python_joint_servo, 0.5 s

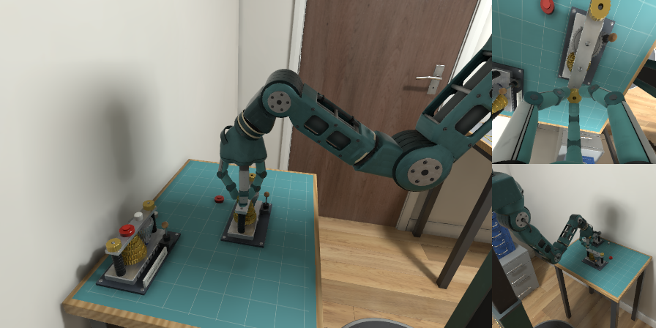R joints -4 19 102 -13 -83 -163, 536 10 122, 0 0 -100, -97 26 0, 18, tips 0 -16 152, 16 9 153, -16 9 153. Torso joints 723. Base. Camera 439 497 461, 16 -87 -47, -98 -20 3
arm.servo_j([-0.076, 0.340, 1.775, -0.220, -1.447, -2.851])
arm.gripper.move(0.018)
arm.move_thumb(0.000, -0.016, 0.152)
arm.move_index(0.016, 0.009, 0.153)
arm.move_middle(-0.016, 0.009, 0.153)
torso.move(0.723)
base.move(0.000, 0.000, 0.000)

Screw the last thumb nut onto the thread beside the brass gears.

arm.servo_j([-0.076, 0.339, 1.776, -0.220, -1.448, -2.851])
arm.gripper.move(0.003)
arm.move_thumb(-0.001, -0.005, 0.147)
arm.move_index(0.005, 0.003, 0.148)
arm.move_middle(-0.003, -0.002, 0.145)
